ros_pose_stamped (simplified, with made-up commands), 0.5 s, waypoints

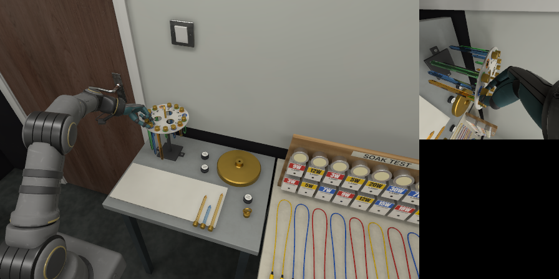R 610 25 213, -10 -74 -66, 99 -13 0, 3, tips 14 27 104, 13 52 105, 5 34 54. Base. Camera -36 -402 847, 69 21 -69, 30 -95 1
pose: {position: {x: 0.6096, y: 0.0253, z: 0.2128}, orientation: {x: 0.686, y: 0.600, z: -0.310, w: 0.271}}
gripper: {position: 0.0030}
thumb: {thumb_x: 0.0136, thumb_y: 0.0273, thumb_z: 0.1037}
index: {index_x: 0.0129, index_y: 0.0519, index_z: 0.1051}
middle: {middle_x: 0.0045, middle_y: 0.0338, middle_z: 0.0536}
base: {forward: 0.0000, left: 0.0000, turn_left: 0.000}

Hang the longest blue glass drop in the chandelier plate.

pose: {position: {x: 0.6101, y: 0.0249, z: 0.2092}, orientation: {x: 0.686, y: 0.600, z: -0.309, w: 0.270}}
gripper: {position: 0.0000}
thumb: {thumb_x: 0.0137, thumb_y: 0.0333, thumb_z: 0.1016}
index: {index_x: 0.0139, index_y: 0.0459, index_z: 0.1031}
middle: {middle_x: 0.0044, middle_y: 0.0338, middle_z: 0.0536}
